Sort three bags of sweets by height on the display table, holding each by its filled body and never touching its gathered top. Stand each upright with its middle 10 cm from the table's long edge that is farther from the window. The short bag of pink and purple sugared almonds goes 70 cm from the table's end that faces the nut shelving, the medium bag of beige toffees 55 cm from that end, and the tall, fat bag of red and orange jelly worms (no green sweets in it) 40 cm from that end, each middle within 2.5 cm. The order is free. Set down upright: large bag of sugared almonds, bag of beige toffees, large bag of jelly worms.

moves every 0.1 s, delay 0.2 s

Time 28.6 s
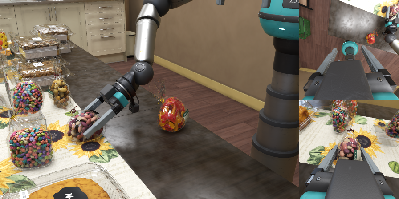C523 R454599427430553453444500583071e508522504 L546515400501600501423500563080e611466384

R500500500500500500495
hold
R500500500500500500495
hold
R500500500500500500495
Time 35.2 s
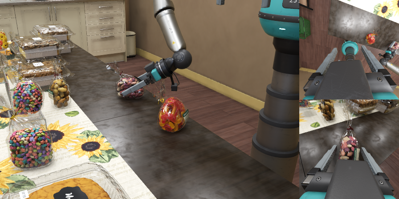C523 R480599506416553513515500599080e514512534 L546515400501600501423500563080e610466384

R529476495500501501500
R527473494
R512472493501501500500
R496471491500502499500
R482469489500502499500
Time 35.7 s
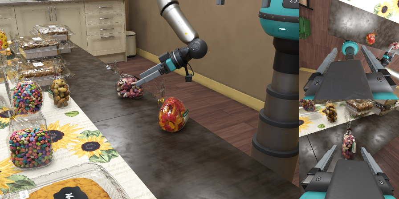C523 R493588504416553513516500599080e514511536 L546515400501600501423500563080e610466384

R473466487500503499500
R468465486500503499500
R466467485499503498500
R463474482499504498500
R460484479499504498500
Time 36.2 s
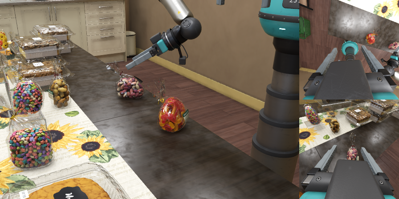C523 R483571498418555517520500598080e516500540 L546515400501600501423500563080e610466384

R458499477500504498500
R459511477500504498500
R463524479499503499500
R467532483499503499500e488517470
R473533486499503499500e491516473
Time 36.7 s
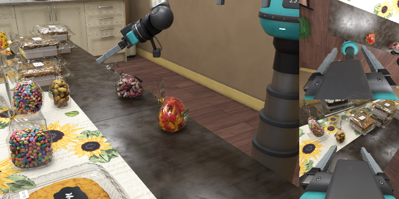C523 R460567485422558523529500596080e510505531 L546515400501600501423500563080e611466384

R478527488
R486521493500501500500
R492513496
R496506498
R499502500500500499500
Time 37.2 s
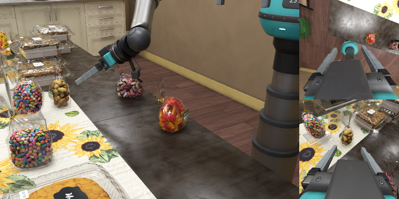C523 R447581479424560526533500594080e507512519 L546515400501600501423500563080e611466384

hold
hold
R496501501500500501500
R491504502
R482508504500500501500
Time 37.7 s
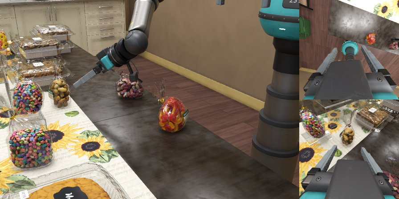C523 R447582479425560526533500594080e507512519 L546515400501600501423500563080e611466384

R475510506500500502500
R472512507501500502500
R472513507
R476513506500499501500
R481512505
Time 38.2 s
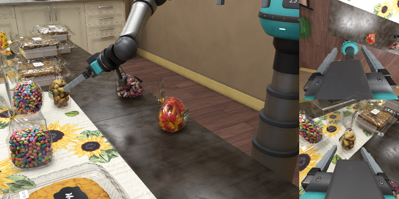C523 R436587481423558527533500594080e507515516 L546515400501600501423500563080e611466384

R483512505
R484512505
R487510504
R492507503
R496504501
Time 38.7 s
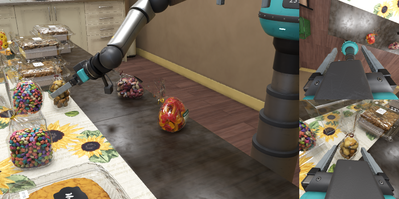C523 R425594485422557527533500595080e507520510 L546515400501600501423500563080e611466384

hold
hold
hold
R500499501
hold
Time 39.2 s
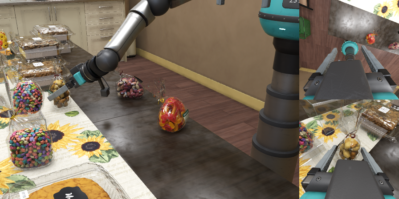C523 R423596485422557527533500595080e508521507 L546515400501600501423500563080e611466384

hold
R500500500500500500495
hold
hold
R500500500500500500495
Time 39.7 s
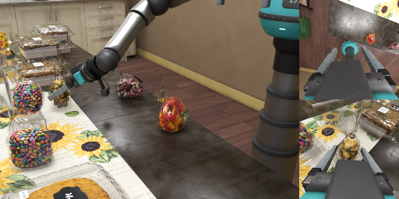C523 R423596485422557527533500595075e508521508 L546515400501600501423500563080e611466384

hold
R500500500500500500495
hold
R500500500500500500495
hold
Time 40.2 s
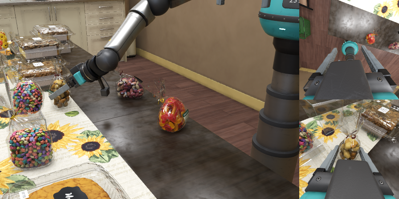C523 R423596485422557527533500595065e508521508 L546515400501600501423500563080e610466384

R500500500500500500495
hold
R500500500500500500495
hold
R500500500500500500495
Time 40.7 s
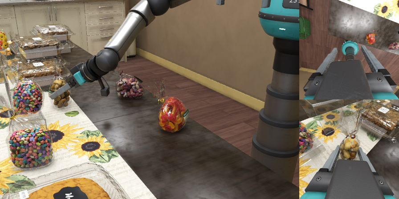C523 R423596485422557527533500595053e508521508 L546515400501600501423500563080e610466384

hold
R500500500500500500495
hold
R500500500500500500495
hold
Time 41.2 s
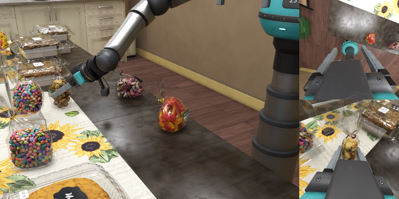C523 R423596485422557527533500595044e508521508 L546515400501600501423500563080e611466384

R500500500500500500495
hold
R500500500500500500497
hold
hold
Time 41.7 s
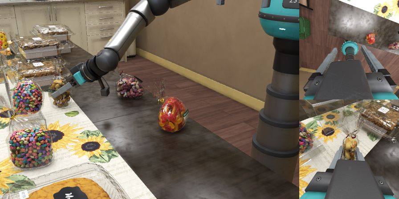C523 R423596485422557527533500595035e508521508 L546515400501600501423500563080e611466384

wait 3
R502497499
R506492498
R513485496e497487512
R522481495500499500500e497483517
R533483493500494500500
R542489492501488500500
